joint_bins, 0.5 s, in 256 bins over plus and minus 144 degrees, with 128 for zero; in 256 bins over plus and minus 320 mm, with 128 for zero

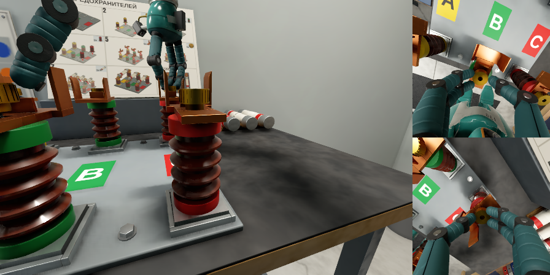R joints 121 57 -77 82 -78 95 -79, 571 -147 154, 1 -1 -100, 67 -74 1, 18, tips 0 -18 145, 12 17 146, -12 18 146. L joints 135 54 -81 123 -66 83 16, 350 37 156, -1 0 -100, 16 -99 0, 23, tips 0 21 145, 12 -20 146, -12 -19 147. Torso joints 392. Base. Camera 180 -43 142, 85 -44 -29, -46 -89 0

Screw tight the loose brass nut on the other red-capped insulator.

129 128 126 128 129 127 166 28 128 125 129 128 130 129 128 130 129 134 129 121 128 130 123 182 56 128 128 128 128 128 128 128 127 128 128 128 128 128
